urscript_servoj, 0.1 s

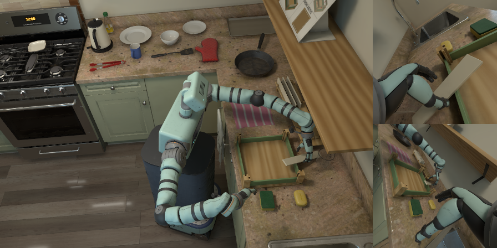R joints 34 91 5 98 153 -91 -8, 450 -354 1142, 11 19 -98, 51 83 22, 81, tips 13 -10 103, 18 89 104, 3 90 105. L joints 98 30 -74 36 135 -79 1, 670 65 995, -21 -5 -98, -66 74 10, 54, tips 13 -6 105, 17 -72 106, 3 -73 105. Torso joints 221. Base. Camera 508 -1023 2421, -27 60 -76, 94 34 -7
servoj([0.5860, 1.5913, 0.0816, 1.7172, 2.6790, -1.5916, -0.1365]) # right
rq_move(0) # right
set_thumb([0.013, -0.010, 0.103]) # right
set_index([0.018, 0.089, 0.104]) # right
set_middle([0.003, 0.090, 0.105]) # right
servoj([1.7117, 0.5252, -1.2830, 0.6352, 2.3648, -1.3744, 0.0140]) # left
rq_move(84) # left
set_thumb([0.013, -0.006, 0.105]) # left
set_index([0.017, -0.072, 0.106]) # left
set_middle([0.003, -0.073, 0.105]) # left
set_torso([0.221])
set_base([0.000, 0.000, 0.0000])

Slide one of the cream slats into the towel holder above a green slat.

servoj([1.7035, 0.5273, -1.2838, 0.6467, 2.3575, -1.3633, 0.0142]) # left
set_thumb([0.013, -0.006, 0.104]) # left
set_base([0.000, 0.000, -0.0001])
